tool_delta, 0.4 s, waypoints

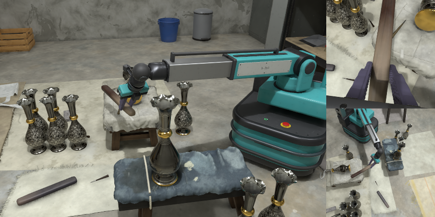R -180 640 1180, -34 82 45, 84 6 53, 37. Camera 1023, 0 48 87, 100 0 0

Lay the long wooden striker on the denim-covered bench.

R374516411514499475491
